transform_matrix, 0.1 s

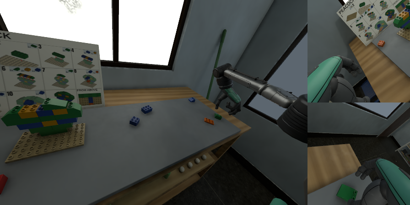R 477 -661 76, 0 -1 -100, -81 -58 1, 54, tips 15 12 124, 24 81 125, 6 81 125, -10 40 66, -22 39 60. L 402 416 219, 0 0 -100, -100 9 0, 54, tips 15 -12 124, 24 -81 126, 6 -82 125, -10 -40 66, -22 -39 59. Base. Head -28 12. Camera 260 -44 341, 71 -47 -52, -44 -88 19
right matrix: 0.585 -0.811 -0.004 0.477 -0.811 -0.585 -0.009 -0.661 0.005 0.008 -1.000 0.076; gripper: 0.054; thumb: 0.015 0.012 0.124; index: 0.024 0.081 0.125; middle: 0.006 0.081 0.125; ring: -0.010 0.040 0.066; little: -0.022 0.039 0.060
left matrix: -0.092 -0.996 -0.001 0.402 -0.996 0.092 0.003 0.416 -0.003 0.002 -1.000 0.219; gripper: 0.054; thumb: 0.015 -0.012 0.124; index: 0.024 -0.081 0.126; middle: 0.006 -0.082 0.125; ring: -0.010 -0.040 0.066; little: -0.022 -0.039 0.059
base: 0.000 0.000 0.000
head: -0.497 0.206

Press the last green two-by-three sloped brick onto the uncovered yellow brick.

right matrix: 0.586 -0.811 -0.004 0.479 -0.811 -0.585 -0.013 -0.660 0.008 0.011 -1.000 0.072; thumb: 0.015 0.013 0.124; index: 0.024 0.080 0.125; little: -0.021 0.039 0.060
left matrix: -0.092 -0.996 -0.002 0.403 -0.996 0.092 0.003 0.416 -0.003 0.002 -1.000 0.219; little: -0.021 -0.039 0.059
